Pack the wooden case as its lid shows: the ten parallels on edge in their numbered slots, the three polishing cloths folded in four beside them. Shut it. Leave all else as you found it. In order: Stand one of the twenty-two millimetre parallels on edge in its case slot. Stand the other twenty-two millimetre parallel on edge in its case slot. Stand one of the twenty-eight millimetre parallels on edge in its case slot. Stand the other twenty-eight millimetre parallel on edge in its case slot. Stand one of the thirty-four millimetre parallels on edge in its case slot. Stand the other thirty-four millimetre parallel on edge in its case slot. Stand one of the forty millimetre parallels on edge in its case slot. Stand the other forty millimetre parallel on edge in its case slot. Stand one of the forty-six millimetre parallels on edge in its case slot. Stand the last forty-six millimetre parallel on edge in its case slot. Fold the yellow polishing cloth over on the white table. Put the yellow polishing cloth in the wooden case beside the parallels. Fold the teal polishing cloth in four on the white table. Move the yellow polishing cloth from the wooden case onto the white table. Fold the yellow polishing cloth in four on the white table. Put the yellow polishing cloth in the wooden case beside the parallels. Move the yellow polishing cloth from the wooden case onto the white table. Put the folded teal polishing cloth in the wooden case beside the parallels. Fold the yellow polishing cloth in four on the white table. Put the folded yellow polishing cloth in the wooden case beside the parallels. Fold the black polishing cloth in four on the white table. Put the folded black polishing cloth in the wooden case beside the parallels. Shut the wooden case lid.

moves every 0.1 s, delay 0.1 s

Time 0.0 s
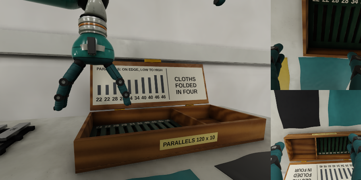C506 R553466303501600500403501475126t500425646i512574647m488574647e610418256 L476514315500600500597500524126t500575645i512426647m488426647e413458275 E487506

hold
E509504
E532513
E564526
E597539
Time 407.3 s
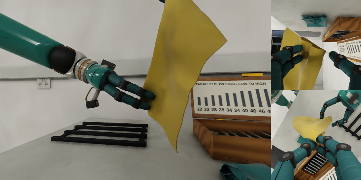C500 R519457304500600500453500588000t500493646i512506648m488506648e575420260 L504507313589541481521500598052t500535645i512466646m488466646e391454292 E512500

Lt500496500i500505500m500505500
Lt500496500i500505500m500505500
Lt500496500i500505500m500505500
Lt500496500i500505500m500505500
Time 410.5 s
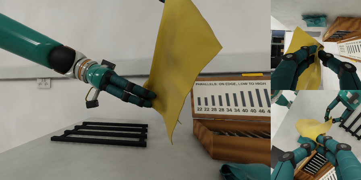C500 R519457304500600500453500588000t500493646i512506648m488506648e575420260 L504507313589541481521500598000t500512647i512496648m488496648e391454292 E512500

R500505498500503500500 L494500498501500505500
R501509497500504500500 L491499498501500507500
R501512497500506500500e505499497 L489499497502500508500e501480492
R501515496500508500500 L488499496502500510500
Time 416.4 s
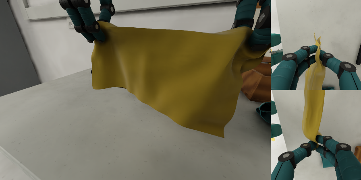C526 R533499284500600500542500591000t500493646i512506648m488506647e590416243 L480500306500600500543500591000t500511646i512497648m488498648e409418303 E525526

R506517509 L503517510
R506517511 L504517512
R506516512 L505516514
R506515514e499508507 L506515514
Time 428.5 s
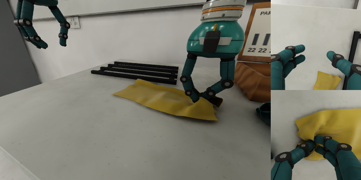C526 R537530309502600499414502552000t500489645i512504647m488504646e587447261 L439504337500600500543500590044t500531646i512470647m488470646e381437291 E525526

R491487505497500495500
R490487505496500494500e477491509
R490487506496500494500
R490488506496500494500
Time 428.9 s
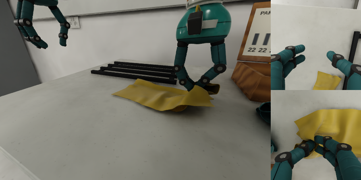C526 R534524311510599494415511552000t500489645i512504647m488504646e579443264 L439504337500600500543500590044t500531646i512470647m488470646e381437291 E525526

R490488506497500494500
R492490505498500495500
R495493503498500497500
R497497502499500498500
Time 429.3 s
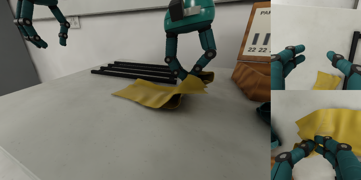C526 R530519314517598490416520551000t500489645i512504647m488504646e570441267 L439504337500600500543500590044t500531646i512470647m488470646e381437291 E525526

R499499501
hold
hold
hold
B500502500
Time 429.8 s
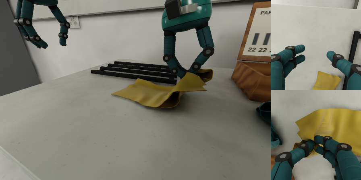C526 R530518314519598489417522551000t500489645i512504647m488504646e568441268 L439504337500600500543500590044t500531646i512470647m488470646e381437291 E525526

B501508500
B502516500
B503523500
B503528500
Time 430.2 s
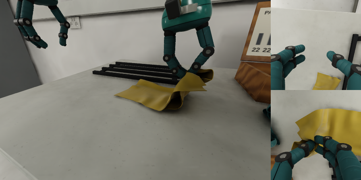C526 R530518313518598489416521551000t500489645i512504647m488504646e569441267 L440504336500600500542500591044t500531646i512470647m488470646e383437289 E525526

B503530500
B503529500
B503524500
B502518500
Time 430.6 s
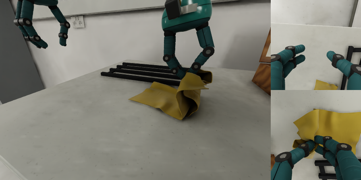C526 R531519314519598489417522551000t500489645i512504647m488504646e570442268 L441505338500600500543500590044t500531646i512470647m488470646e384437291 E525526

B501510500
hold
hold
hold
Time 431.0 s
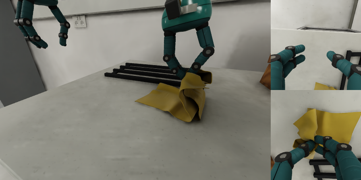C526 R530521314519598489416522550000t500489645i512504647m488504646e569444268 L440506337500600500542500591044t500531646i512470647m488470646e382439290 E525526

L500500500
hold
hold
hold
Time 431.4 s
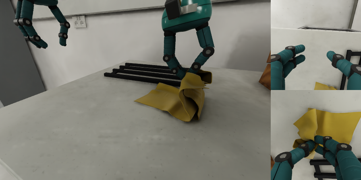C526 R531522310519598489416522550000t500489645i512504647m488504646e570445265 L440508332500600500541500591044t500531646i512470647m488470646e383441284 E525526

R499501501500500499500
R497502502499500498500
R494504504497500496500
R491507506495500493500
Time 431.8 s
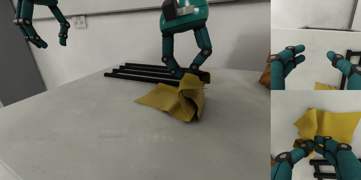C526 R531523311521597488416524549000t500489645i512504647m488504646e569446265 L440508332500600500541500591044t500531646i512470647m488470646e383441285 E525526

R489509507494500491500
R488510508494500490500
R489511507495500491500
R491512506496499492500
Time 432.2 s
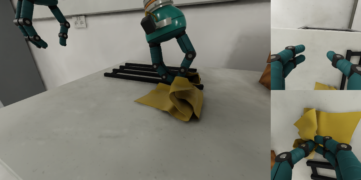C526 R526527313533592480421539547000t500489646i512504647m488504646e554452269 L440508332500600500541500591044t500531646i512470647m488470646e383441285 E525526

R493513506496499492500
R494513504496500493500
R494512504497500494500
R495510503498500495500
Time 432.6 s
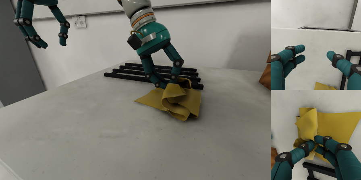C526 R523532315543586474425550544000t500489646i512504647m488504646e538463269 L440508332500600500541500591044t500531646i512470647m488470646e383441285 E525526

R496507501498500496500
hold
hold
hold
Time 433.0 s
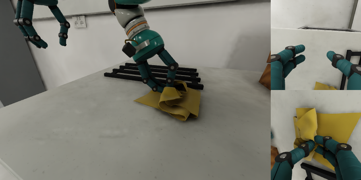C526 R522534316547584472428555542000t500489646i512504647m488504646e528471267 L441508332500600500541500591044t500531646i512470647m488470646e383441285 E525526

hold
R499500501
R498500502501500501500
R496500503501500502500
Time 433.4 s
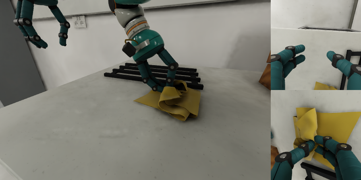C526 R522534316547584472428555543000t500489646i512504647m488504646e528471267 L440508332500600500541500591044t500531646i512470647m488470646e383441285 E525526

R494498504502500503500
R494499502
R497499501501500502500
hold
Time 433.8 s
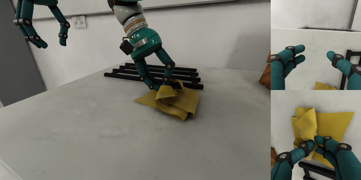C526 R520534317544586474426551544000t500489646i512504647m488504646e527471267 L440508331500600500541500591044t500531646i512470647m488470646e383441285 E525526

R500500501
hold
hold
hold
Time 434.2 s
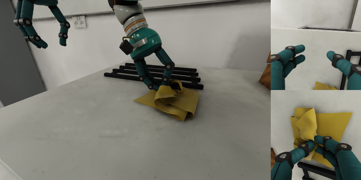C526 R519534317543586474426550544000t500489646i512504647m488504646e528470267 L440508332500600500541500591044t500531646i512470647m488470646e383441285 E525526

Rt500506497i500497498m500497498
Rt500500498i500504499m500504499
Rt500495500i500511500m500511500
Rt500493501i500512501m500513501
Rt500493501i500510501
hold
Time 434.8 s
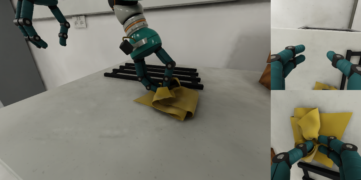C526 R519534317543586474426550544012t500484645i512514647m488514646e528470267 L441508332500600500541500591044t500531646i512470647m488470646e383441285 E525526

Ri500502500m500502500
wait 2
R500499500
R499498501500500501500t500499500i500501500m500501500
R498495501501500502500
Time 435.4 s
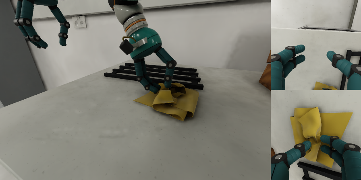C526 R519533317543586474426550544018t500482645i512517647m488517647e528470267 L441508332500600500541500591044t500531646i512470647m488470646e383441285 E525526

R497493502502500503500t500498500i500503500m500503500
R496491503503500504500t500498500
R495490503503500505500t500497500i500503500m500503500
R496489502504501506500
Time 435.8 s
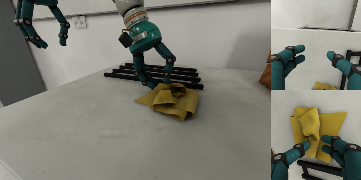C526 R518530319539589477423545545023t500480645i512519647m488519647e531466268 L441508332500600500541500591044t500531646i512470647m488470646e383441285 E525526

R498488501504503506500t500496500i500504500m500504500e521478502
R501485499506506508500t500496500i500504500m500504500e530474502
R504483498507508510500e540473500
R506481498508509511500t500495500i500505500m500505500e542473497
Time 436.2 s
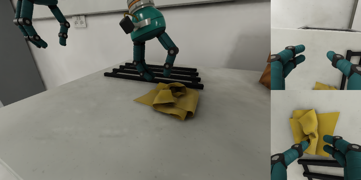C526 R517524319528595483422532553031t500476645i512523647m488523647e541457269 L440508332500600500541500591044t500531646i512470647m488470646e383441285 E525526

R506484496508510511500
R506481496508511511500t500494500i500506500m500506500
R506485496508512511500
R506489496506513509500
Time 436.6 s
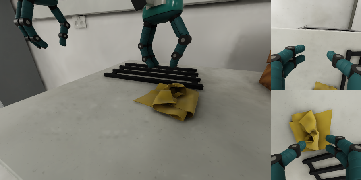C526 R519517318509599493428512568041t500470646i512528647m488528647e559446267 L440508332500600500541500591044t500531646i512470647m488470646e383441285 E525526

R506495496504514508500
R507499496504515507500
R508501496504516506500
R508502496503517506500e520494491
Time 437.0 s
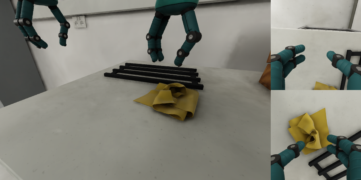C526 R522515316497600500444498583045t500468646i512530647m488530647e572443263 L440508332500600500541500591044t500531646i512470647m488470646e383441285 E525526

R507502496503516506500
R507502496503516506500
R508502496503516506500
R508502496503516506500
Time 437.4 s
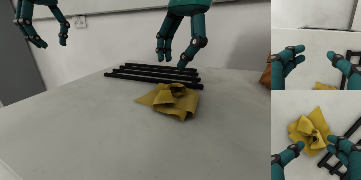C526 R525516314489599507466490594045t500468646i512530647m488530647e581441259 L440508332500600500541500591044t500531646i512470647m488470646e383441285 E525526

R507502496503516506500
R507502495503516506500e515494489
R507502495504516506500e515493488
R507502496504516506500e513494489
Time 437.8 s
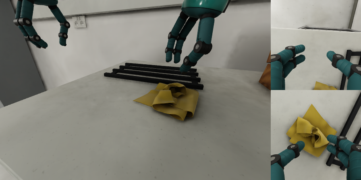C526 R528517313482597515491483598045t500468646i512530647m488530647e589439255 L440508332500600500541500591044t500531646i512470647m488470646e383441285 E525526

R507502496503516506500e512494489
R507501496503516506500
R507502496503516506500
R506503496503516506500
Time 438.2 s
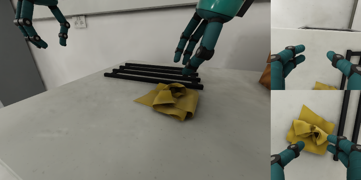C526 R531518311478594526517478596045t500468646i512530647m488530647e594436250 L441508331500600500541500591044t500531646i512470647m488470646e383441285 E525526

R506503496503516506500
R507502496503516506500
R507502495503517506500
R506502495503515506500e505494492
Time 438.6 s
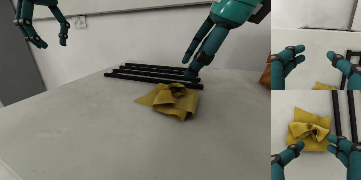C526 R534519310477591536542476588045t500468646i512530647m488530647e598434246 L441508332500600500541500591044t500531646i512470647m488470646e383441285 E525526

R505502496503513505500e502493494
R503501498502509503500e502496496
R502501499501505502500
hold
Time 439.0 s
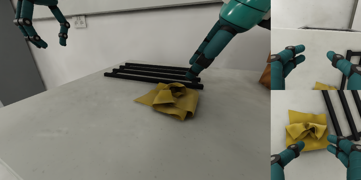C526 R535519308478588543557476578045t500468646i512530647m488530647e600432243 L440508332500600500541500591044t500531646i512470647m488470646e383441285 E525526

hold
hold
R500502500
R501504499499500500500
R503510498498499501500
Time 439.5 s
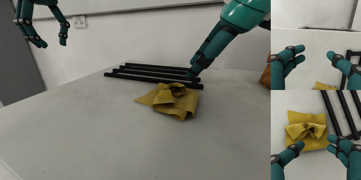C526 R536520308478587543558476578045t500468646i512530647m488530647e600432243 L440508332500600500541500591044t500531646i512470647m488470646e383441285 E525526

R505516497498499501500
R505519496498499501500
R504519496498499501500
R503517498
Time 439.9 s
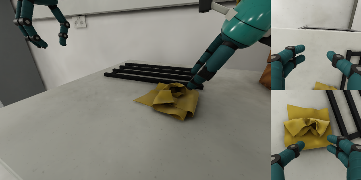C526 R537526307476588541558479579045t500468646i512530647m488530647e602436244 L441508332500600500541500591044t500531646i512470647m488470646e383441285 E525526

R500515500
R498514501
R498513501e497507506
R497510502e495503506
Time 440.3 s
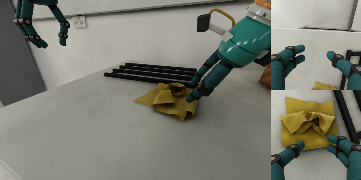C526 R538533307476589539557480580045t500468646i512530647m488530647e602441246 L440508332500600500541500591044t500531646i512470647m488470646e383441285 E525526

R494507503e496505506
R492504504e495503506
R492501505
R491500506
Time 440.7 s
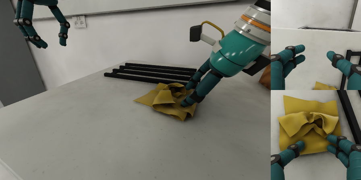C526 R535536308475589539557480580045t500468646i512530647m488530647e600443248 L441508332500600500541500591044t500531646i512470647m488470646e383441285 E525526

R490500506
R490500505
R491499505
R490499506
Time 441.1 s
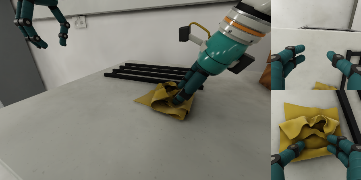C526 R531536310476589539557480580045t500468646i512530647m488530647e596444251 L440508332500600500541500591044t500531646i512470647m488470646e383441285 E525526

R490500506
R491500505
R492500504
R495500504
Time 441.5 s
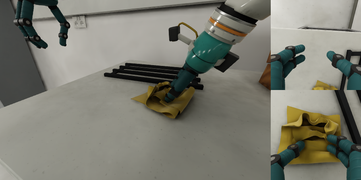C526 R527536313476589539557480580045t500468646i512530647m488530647e593444254 L441508332500600500541500591044t500531646i512470647m488470646e383441285 E525526

R497500502
hold
hold
hold
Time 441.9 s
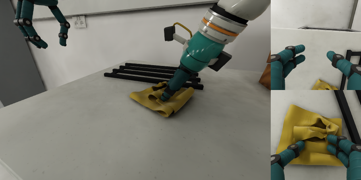C526 R525536314476589540557480580045t500468646i512530647m488530647e592445255 L441508331500600500541500591044t500531646i512470647m488470646e383441285 E525526

R500499501
R499499501
R496498502
R495496503e495496502
R494496504e494495502
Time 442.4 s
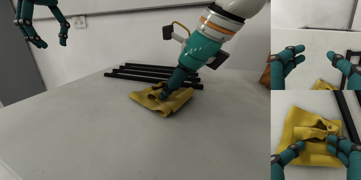C526 R524535314475589540557480580045t500468646i512530647m488530647e591445255 L440508332500600500541500591044t500531646i512470647m488470646e383441285 E525526

R494496504e494498503
R493496504e494499503
R492498504e494501504
R492497505e493499504
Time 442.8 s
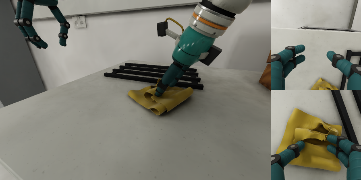C526 R521534316476589539557480580045t500468646i512530647m488530647e589444257 L441508332500600500541500591044t500531646i512470647m488470646e383441285 E525526

R492499505e493500504
R492498505e492500504
R492499505e493501504
R492502504e493504505
